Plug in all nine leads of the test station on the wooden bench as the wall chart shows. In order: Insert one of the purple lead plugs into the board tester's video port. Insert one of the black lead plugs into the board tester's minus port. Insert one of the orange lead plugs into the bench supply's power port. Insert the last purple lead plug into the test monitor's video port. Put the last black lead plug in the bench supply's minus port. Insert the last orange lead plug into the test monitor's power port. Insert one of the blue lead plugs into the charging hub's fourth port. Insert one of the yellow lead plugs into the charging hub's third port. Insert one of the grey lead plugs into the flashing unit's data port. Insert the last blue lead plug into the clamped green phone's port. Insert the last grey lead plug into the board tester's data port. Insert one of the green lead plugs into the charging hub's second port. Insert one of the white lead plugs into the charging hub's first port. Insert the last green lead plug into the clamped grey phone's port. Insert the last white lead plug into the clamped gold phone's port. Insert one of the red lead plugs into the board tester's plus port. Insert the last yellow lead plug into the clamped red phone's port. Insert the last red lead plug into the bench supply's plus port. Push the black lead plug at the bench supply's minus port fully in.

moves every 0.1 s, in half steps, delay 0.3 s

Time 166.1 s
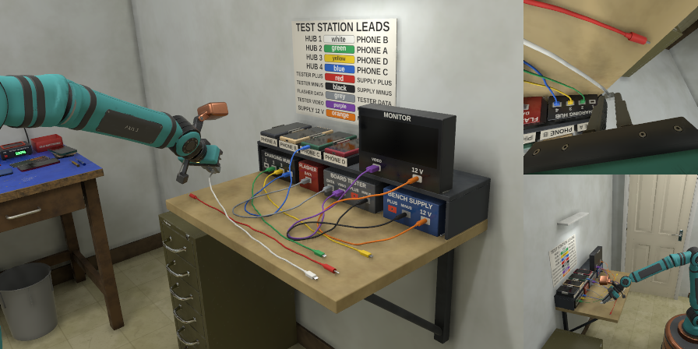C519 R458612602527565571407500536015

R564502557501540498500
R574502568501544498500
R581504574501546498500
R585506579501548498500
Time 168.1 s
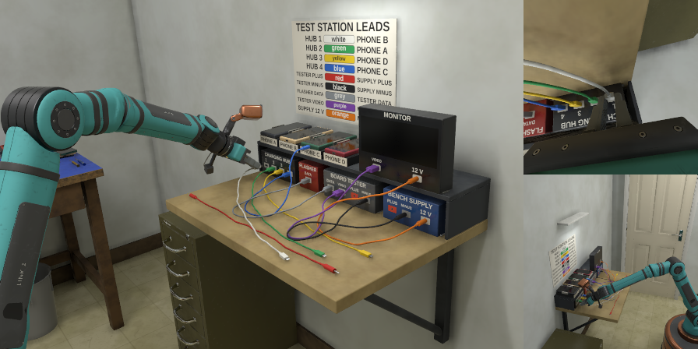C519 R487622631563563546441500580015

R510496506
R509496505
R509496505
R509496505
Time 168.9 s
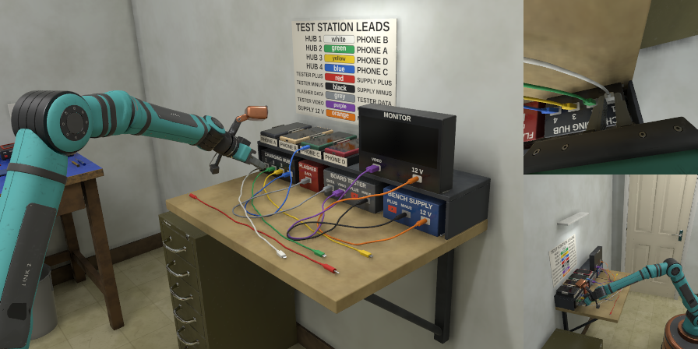C519 R491623634563563546441500581015

hold
hold
hold
R503498499
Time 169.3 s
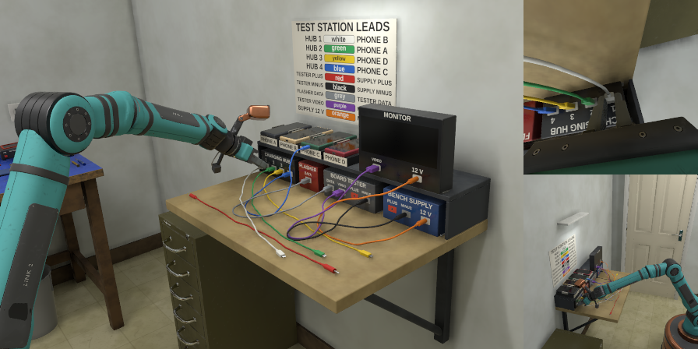C519 R492623635562563546441500581015

R498498496
R496498495
hold
hold
R500496496500502500500
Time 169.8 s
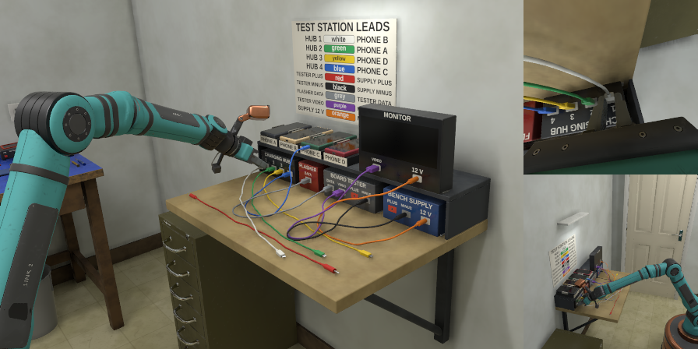C519 R492623635562563546441500580015

R500496496500502500510
R499496497500502500509
R499496497
hold
R498494496
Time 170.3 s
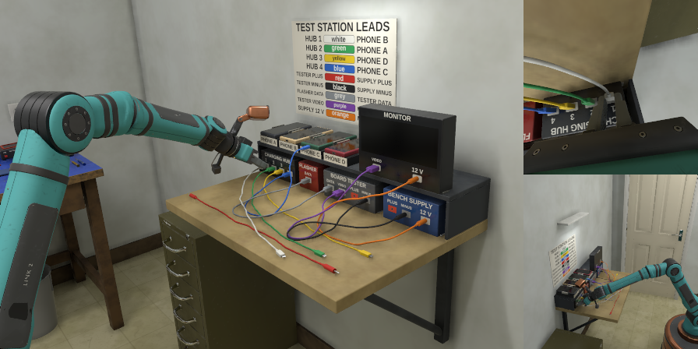C519 R492623635563562547441500581020

R483482485
R465462472
R442440453
R427422440
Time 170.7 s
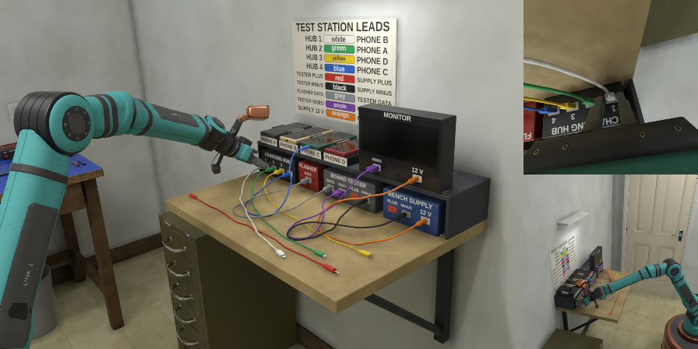C519 R492623635563562546441500581024

R422416428500502500500
R427414416499506502495
R444416403499512502500
R461420390498518503500
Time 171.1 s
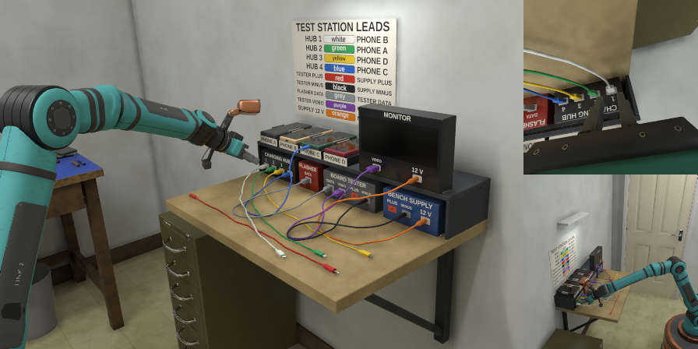C519 R484615629563562546441500581024

R484428376498526503500
R499440369498532503500
R519456364498540503500
R533474363498546503500
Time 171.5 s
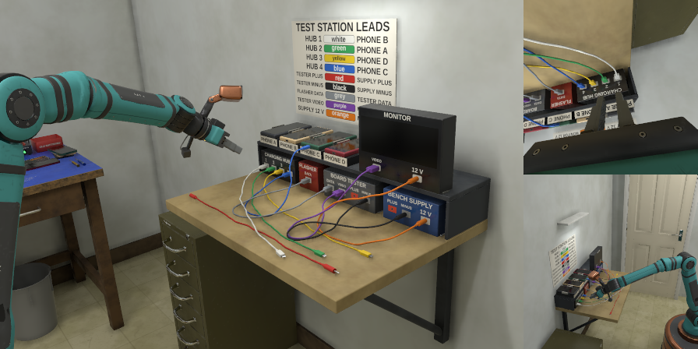C519 R474602614565562543446500584019

R546492369497548501500
R553504373497550501500
R559510379498550499500
R560512380498552499500
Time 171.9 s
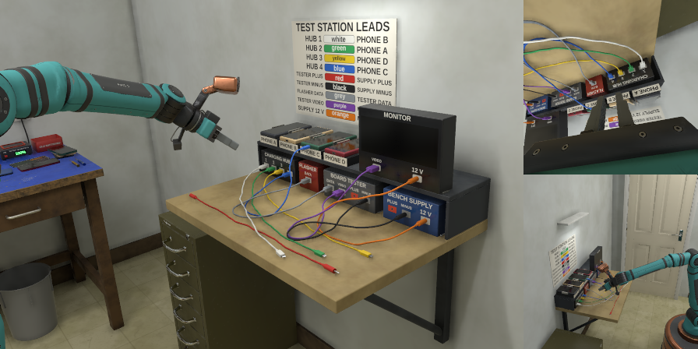C519 R475594593571564529464499593019

R559514379498550499500
R559514379498550499500
R559514379500550500500
R559514379499550502500
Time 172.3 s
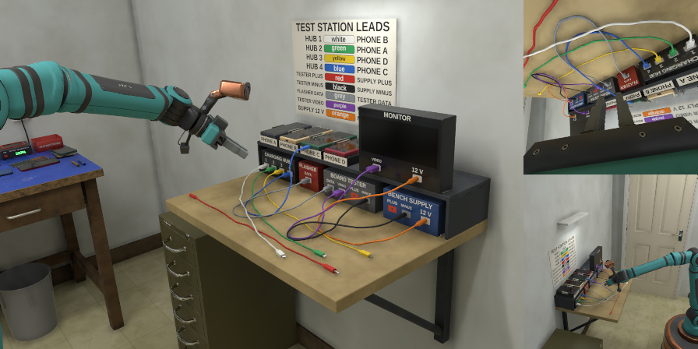C519 R484595573576564508490499600019

R558514381499550502500
R558514381497550501500
R558514381498552499500
R558514381498552499500
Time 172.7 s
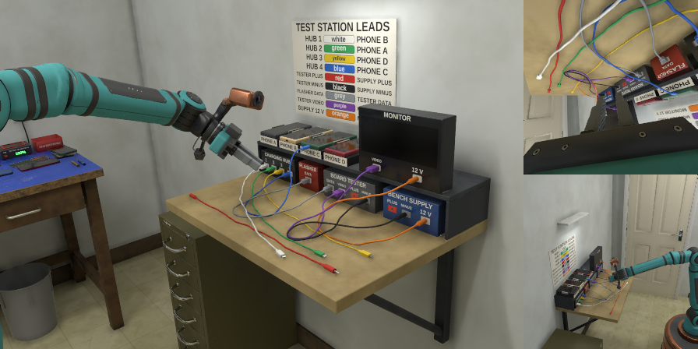C519 R493598553575564487518499598019

R558514381498550499500
R558514381498550499500
R558514381498550499500
R557518382499550502500
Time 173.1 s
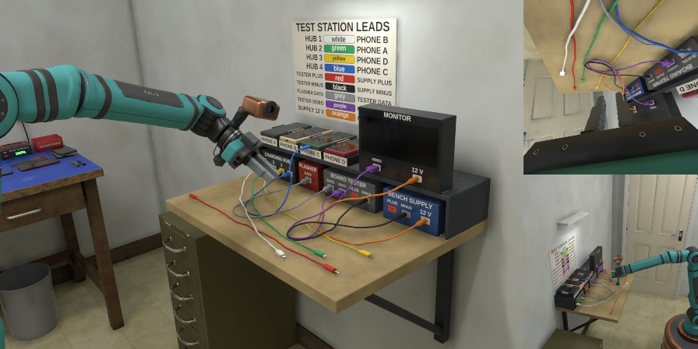C519 R502600534568565466545499589019

R554530390499546502500
R551546400499540502500
R543570425498526499500
R531582449498514499500
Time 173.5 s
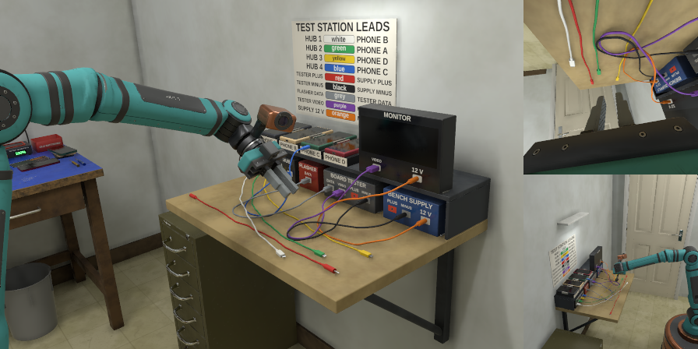C519 R511603514556565448568499573019

R516564473
R507536488
hold
hold
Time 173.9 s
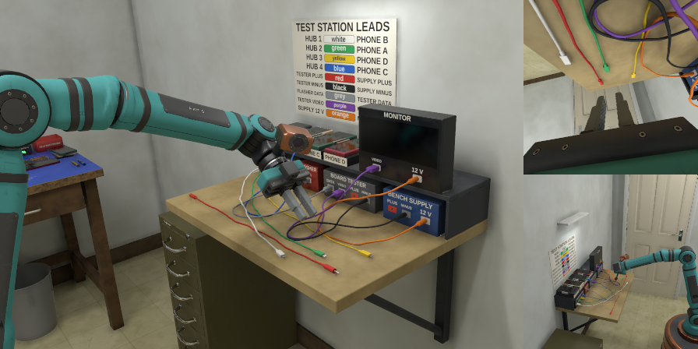C519 R519613501546565439580500560019

hold
R506520490
R514542480500498500500
R516558477
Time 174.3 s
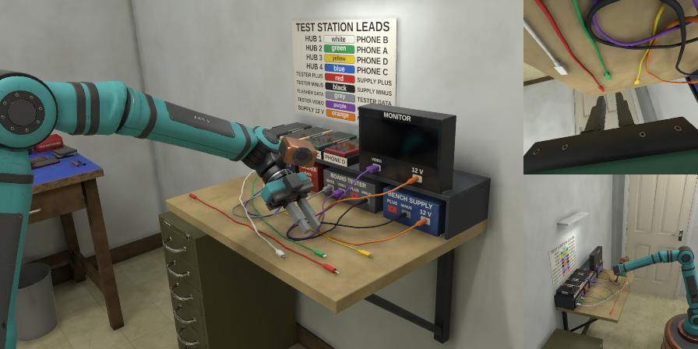C519 R520618499546564439580500560019

R514554480500496500500
R507540488
R501528494
R499516497
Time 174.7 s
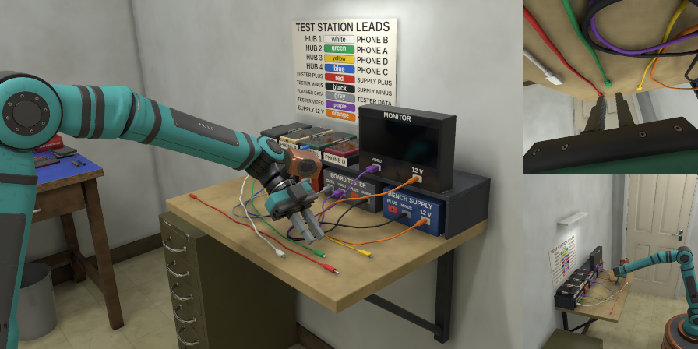C519 R522624497546564439580500560019

R498508499
hold
hold
R498498499500500500481
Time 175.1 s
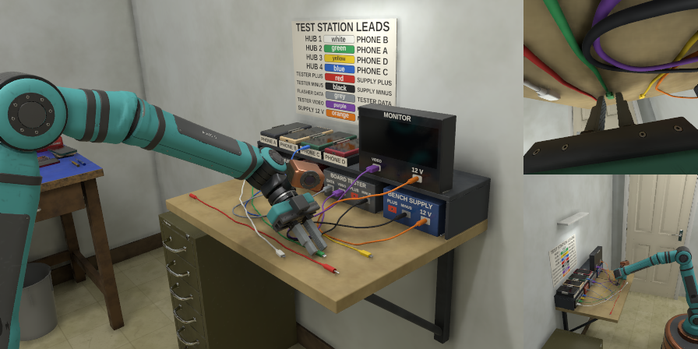C519 R523629496547564439579500561019

hold
hold
hold
R498494499
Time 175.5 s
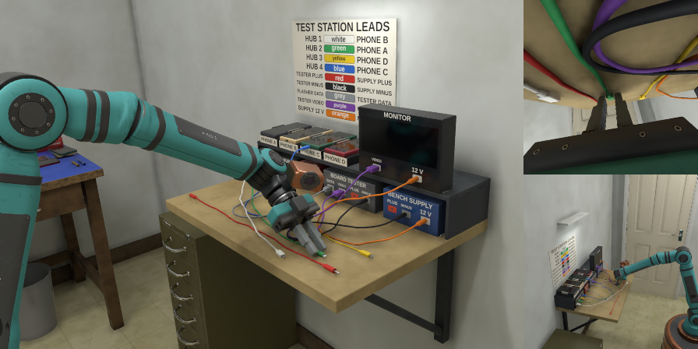C519 R523630496547564439579500561011

R498476499500494500500
R497456501500488500500
R495440504500476500500
R496438507501466498500
R495438509501458498500
R495444509501458498500
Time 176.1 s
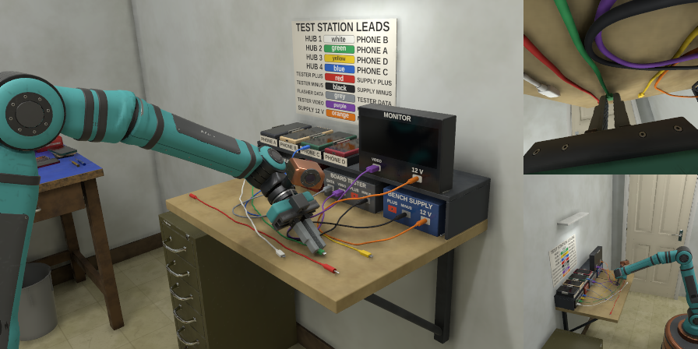C519 R523627496548564440577500563011

R494458506501470498500
hold
R499492502500494500500
hold
